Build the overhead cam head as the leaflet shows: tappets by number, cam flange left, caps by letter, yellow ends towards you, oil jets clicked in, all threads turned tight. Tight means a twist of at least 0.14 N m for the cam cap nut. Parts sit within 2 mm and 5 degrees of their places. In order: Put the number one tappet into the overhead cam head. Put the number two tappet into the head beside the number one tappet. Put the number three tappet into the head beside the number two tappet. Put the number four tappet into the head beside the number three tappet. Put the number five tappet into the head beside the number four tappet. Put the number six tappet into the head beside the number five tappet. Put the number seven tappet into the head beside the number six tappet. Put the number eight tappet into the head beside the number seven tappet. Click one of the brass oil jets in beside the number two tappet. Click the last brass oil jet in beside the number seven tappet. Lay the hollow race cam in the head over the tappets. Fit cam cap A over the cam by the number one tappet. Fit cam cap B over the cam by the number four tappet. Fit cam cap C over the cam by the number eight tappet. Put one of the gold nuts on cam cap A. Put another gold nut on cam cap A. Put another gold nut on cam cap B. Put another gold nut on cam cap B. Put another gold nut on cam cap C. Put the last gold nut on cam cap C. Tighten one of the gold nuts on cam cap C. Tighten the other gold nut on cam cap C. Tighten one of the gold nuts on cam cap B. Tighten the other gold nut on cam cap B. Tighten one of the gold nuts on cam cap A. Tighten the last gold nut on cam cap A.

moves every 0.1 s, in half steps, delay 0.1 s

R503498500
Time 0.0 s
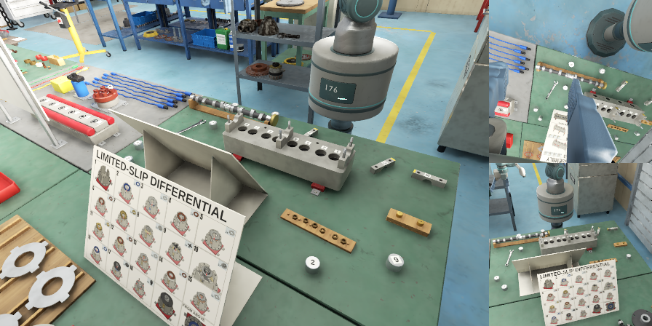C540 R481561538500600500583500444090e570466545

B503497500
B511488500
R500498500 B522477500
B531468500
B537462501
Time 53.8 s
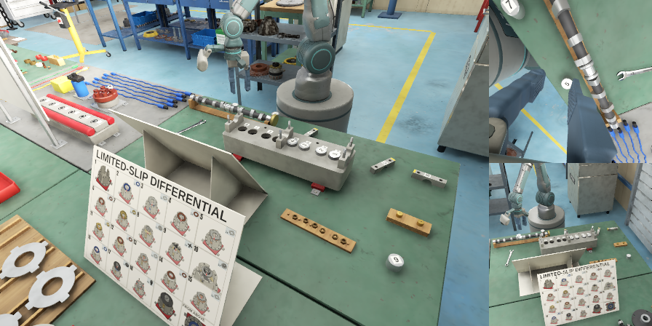C540 R481634525497600499402497482043e550505537

R476562522
R489538508
R497516502
hold
hold
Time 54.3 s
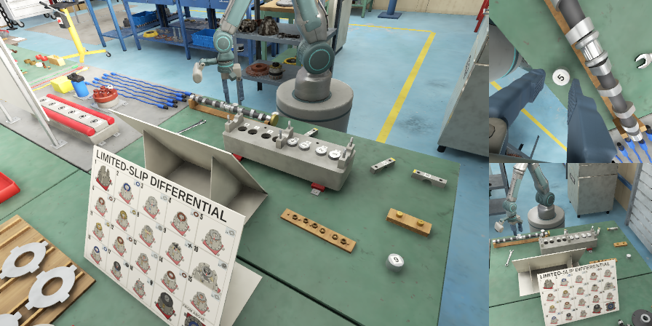C540 R475648531500600500401500488043e533509537

hold
hold
R503498500
R504498499
hold
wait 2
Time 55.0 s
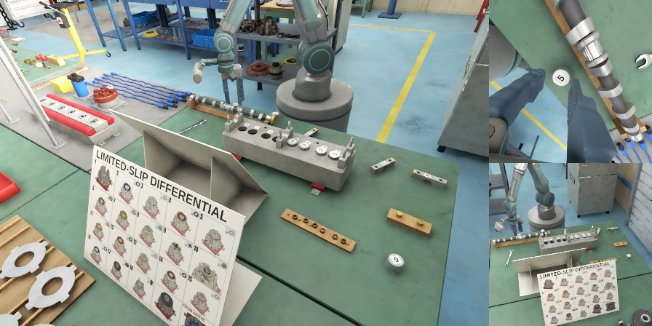C540 R475648530500600500401500488043e533509537

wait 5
R504512499
R506526501
R506530501
R506524501
R507512500
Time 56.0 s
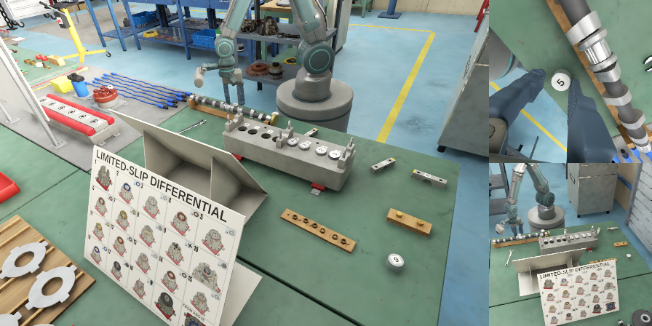C540 R475654530500600500401500488043e529511536

hold
hold
hold
R500498500500500500481
hold
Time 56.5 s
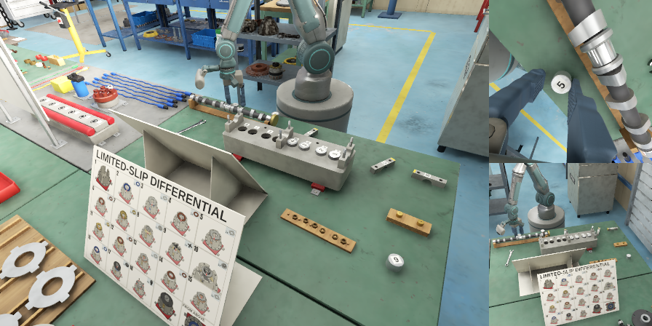C540 R476655530500600500401500488043e528511536

hold
hold
R503494500
R503476500500500500492
R503452500
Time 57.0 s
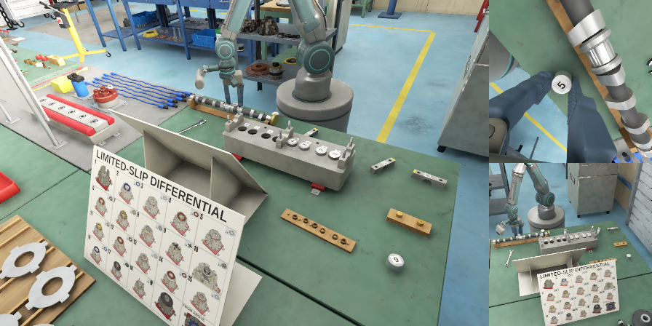C540 R476654530500600500401500488031e528511536

R507424493500498500500
R512406479500494500500
R519410454500488500500
R529428430500482500500
R538456412499476498500
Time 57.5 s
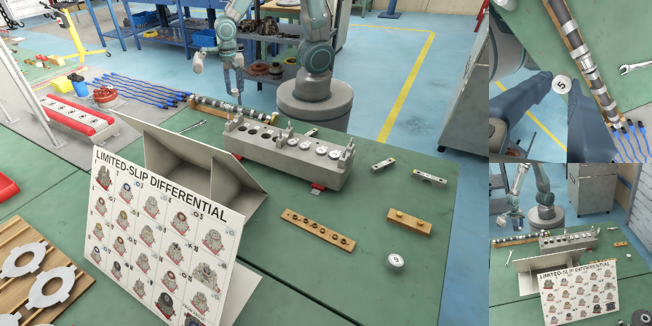C540 R479632521499600501402499480031e550505536

R543478401499474498500
R543490395499472498500
R545494394497472500500
R548496395496472498500
R548498395496470498500
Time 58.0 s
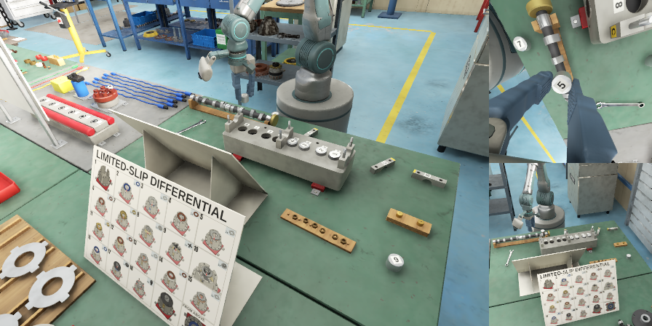C540 R489629496499600501409500458031e554505533

R545498394496472498500
R546498396497472500500
R548498395499472498500
R548498395499472498500
R545498394498472497500
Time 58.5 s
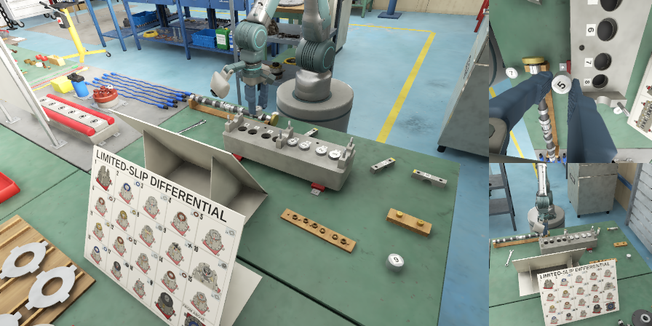C540 R502628468499600501423500436031e552506525

R546498396496470498500
R546498399497472500500
R543500405497474500500
R533508430499480498500
R520516459499488498500
